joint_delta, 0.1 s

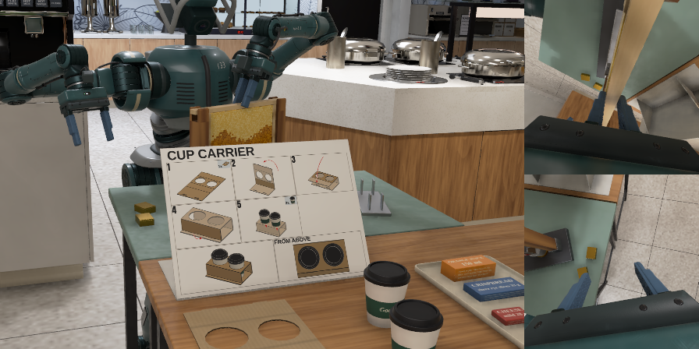R joints 111 96 -89 118 -86 86 9, 387 -428 217, 40 9 -91, 23 -97 0, 78. L joints 125 19 -102 91 127 -66 -10, 442 -45 293, 9 -40 -91, 98 22 0, 22. Torso joints 309. Base. Camera 1907 -880 572, -82 51 -27, 52 85 3

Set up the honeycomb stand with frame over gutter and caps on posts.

R500501500501500500500500 L498503499507496505503487 B500500500
